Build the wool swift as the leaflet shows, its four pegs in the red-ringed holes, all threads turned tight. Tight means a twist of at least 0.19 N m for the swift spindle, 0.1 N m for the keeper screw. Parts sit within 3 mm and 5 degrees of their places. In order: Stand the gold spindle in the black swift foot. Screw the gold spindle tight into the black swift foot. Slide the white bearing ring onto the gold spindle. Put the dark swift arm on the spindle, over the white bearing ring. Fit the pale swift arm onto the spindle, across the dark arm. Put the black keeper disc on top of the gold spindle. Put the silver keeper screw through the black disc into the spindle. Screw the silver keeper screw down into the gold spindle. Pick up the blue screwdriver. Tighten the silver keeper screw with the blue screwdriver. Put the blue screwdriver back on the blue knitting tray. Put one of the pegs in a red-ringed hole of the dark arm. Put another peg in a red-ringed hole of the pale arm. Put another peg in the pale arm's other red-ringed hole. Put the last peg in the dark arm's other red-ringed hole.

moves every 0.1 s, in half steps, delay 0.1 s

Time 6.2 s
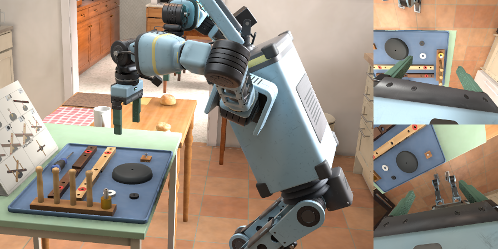C519 R488613707500600500533501594110e516572778 L459629608500600500468500405110e524571567

hold
R500502500 L500502500
Re499494501 Le497494497
R500502500e500486503 Le496484496
Re500480503 Le494478495
Re500480503 Le493478493
Re500480503 Le493478493
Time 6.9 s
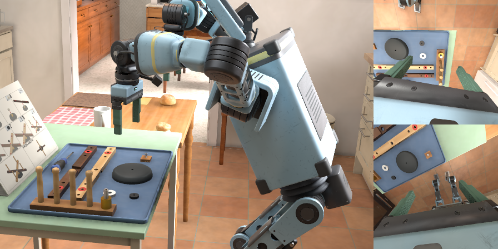C519 R488613707500600500533500594110e516568778 L459629608500600500468500405110e523567566

R500500500e501482501 L500500500e494482495
R500498500e501486501 Le497488497
hold
hold
hold
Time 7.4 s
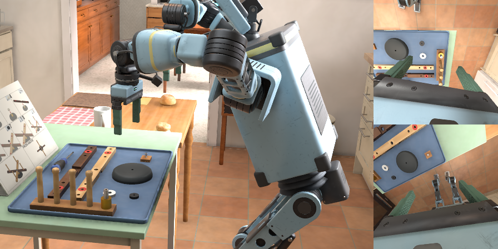C519 R488613707500600500533500594110e517565778 L459629608500600500468500405110e522564565

hold
hold
hold
B502503503
B506509510
B511517517
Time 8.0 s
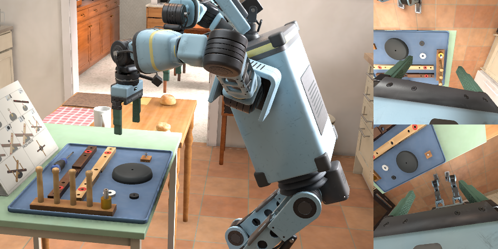C519 R488613706500600499533501594110e516565778 L459629607500600500468500405110e522564565

B515523523
R496502496 B517528528
B519532532
B521533534
B521533534
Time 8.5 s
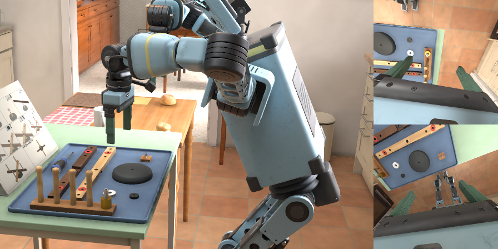C519 R473613685500600499523501597110e491565757 L455629584500600500478500402110e523564546

B519532533
B517529530
B515524525
B512518519
B507511512
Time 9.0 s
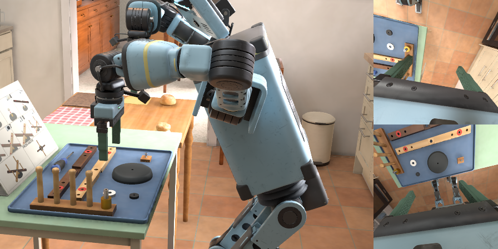C519 R460613661500600500512500599110e471565736 L453629558500600500490500401110e525564530

hold
hold
hold
hold
hold
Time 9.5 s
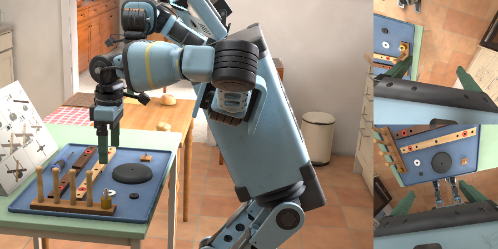C519 R459613659500600499510501599110e470565735 L454628556500600500491500400110e525564529

hold
hold
hold
R499508521
R498518547
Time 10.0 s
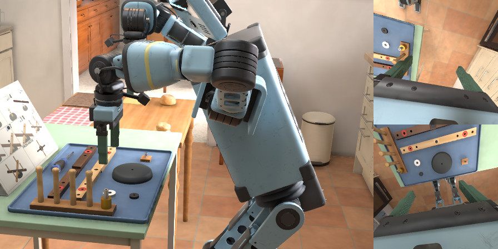C519 R459613659500600500510501599110e470565735 L453629555500600500491500400110e525564529

R497528574
R498534591
R499538599e517528597
R499538599e525526594
R499538599e531530594
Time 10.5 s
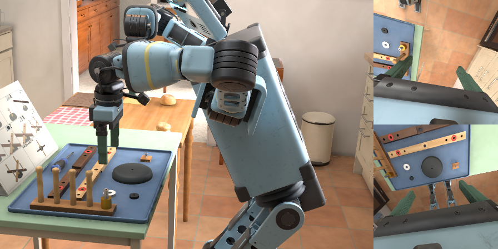C519 R458622682500600499511501599110e474572760 L453629555500600500491500400110e525564529

R497538598e536532590
R499538599
R499538599
R497538601
R497538598e560538574
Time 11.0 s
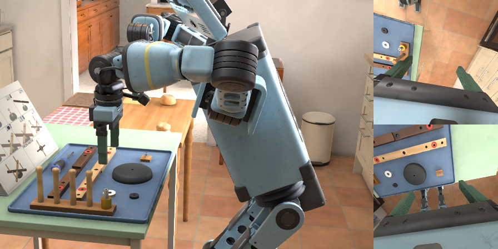C519 R458633709500600499510501599110e486583784 L453629555500600500491500400110e525564529

R497538598e565536568
R497538598e568538562
R497538598e569538555
R498536591e566536547
R499528572e552526532
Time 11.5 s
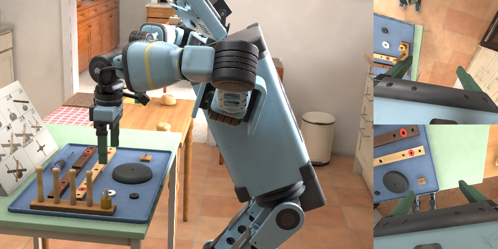C519 R458643736500600499510501599110e505594800 L453629555500600500491500400110e525564529

R498518550
R498508526
R499502507500500500500
hold
hold
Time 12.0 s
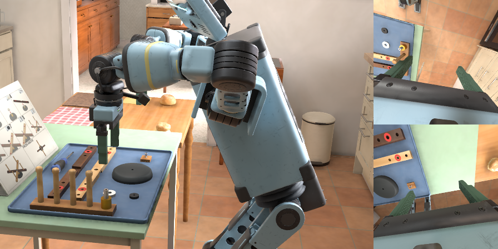C519 R458647746500600499510501599110e510596803 L453629555500600500491500400110e525564529

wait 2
L501502499501502501500
L503506497503506500500
L504508496503508500500
L505510494504510501500
L507512495507514501500
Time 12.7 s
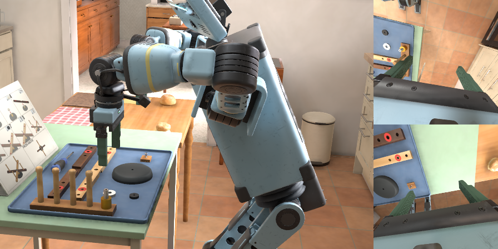C519 R458647745500600499510501599110e510596803 L454630555500600501487501401110e526566528

L507516498509518502500
L507518498510520504500e512538481
L507522501511524502500e510544480
L504524504511528502500e506544481
L503526508512532505500e502548483
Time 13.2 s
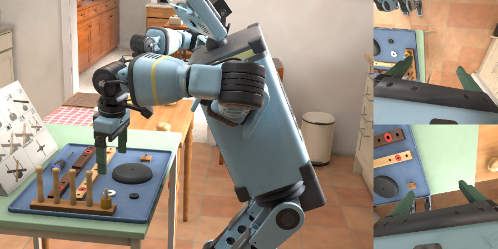C519 R458647745500600499510501599110e510596803 L456635554499599511467511406110e530577523

L502528515510536507500e499550483
L499530521512540508500e495554485
L497530527513542507500e489556485
L494530533512546508500e482556487
L492528539512550511500e476552491
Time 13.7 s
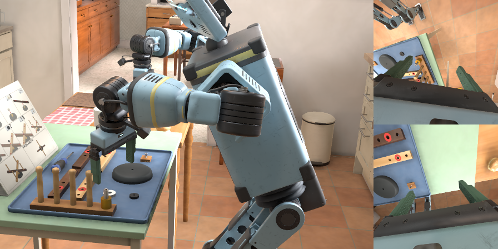C519 R458647745500600499510501599110e510596803 L456642559499597522438517423110e529589519

L489526544510554512500e471554493
L488522549509556514500e466548496
L485518552508558515500e457540499
L485516554508562515500e452536502
L485512557505564515500e448532506
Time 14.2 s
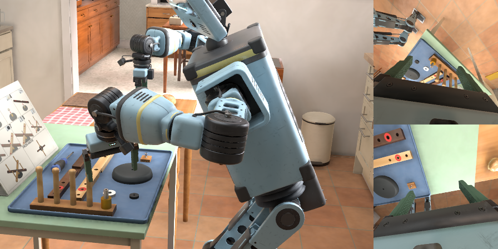C519 R458647745500600499510501599110e510596803 L453650573503595532405512472110e517604518

L485508557502562518500e444526508
L485504554499562518500e445518509
L488502551498564517500
L488498549498562517500e445502515
L489498544495560517500e446482518
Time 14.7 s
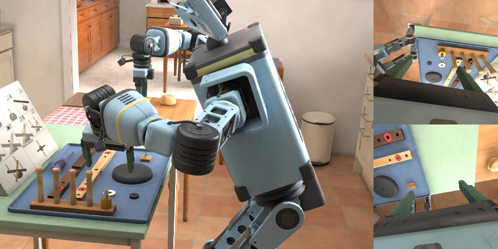C519 R458647745500600500510501599110e510596802 L449651588507595530406497533110e501609522

L490494540492558517500e451476518
L492492536491558516500e451476520
L493490529489554515500e456476522
L492492523488550513500e463472520
L494492519488546510500e464468521
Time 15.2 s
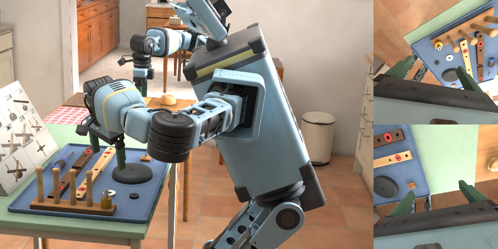C519 R458647745500600500510501599110e510596803 L447650597507598520433489574110e491604526

L494492516488540510500e470468518
L493494510489536509500e475476515
Re501498499 L493488507489532509500e481472515
L496492504489528506500e485472516
L497496503490522505500e486476515
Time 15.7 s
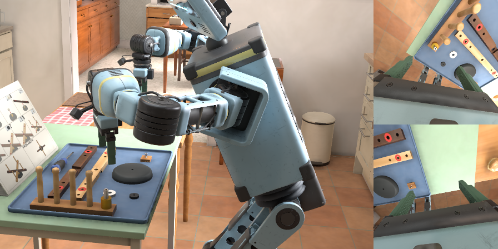C519 R458647745500600500510501599110e510596803 L445647601502600506469495595110e483594532

L496496502492518503500
L496492502494514503500
L500500500497508500500
L500498500499504501500e499492504
hold
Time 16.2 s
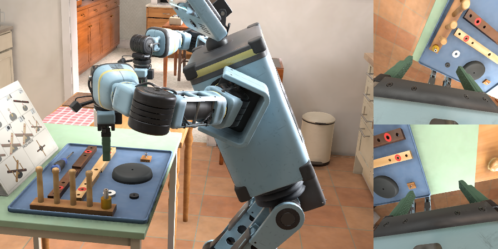C519 R458647745500600499511501599110e510596803 L444646602500600500483500599110e481592534

L500500500500500500500
hold
hold
L500522500500500500460
L500550497500500500460
L500574497500500500460
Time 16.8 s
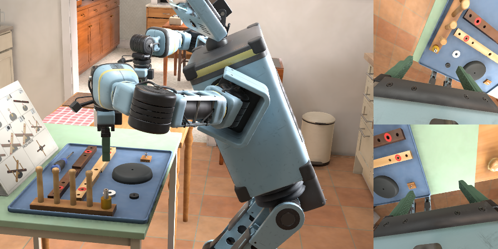C519 R458647745500600499510501599110e510596803 L444648602500600500483500599102e481592534

L500586497500500500465
L500574497e496522499
L499552499e496510502
L500526500
hold
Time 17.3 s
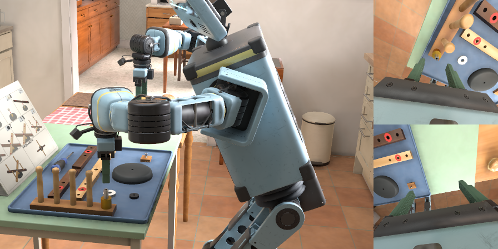C519 R458647745500600499510501599110e510596802 L444668601500600500483500599053e479599534

hold
hold
hold
hold
L499518501
L499538504
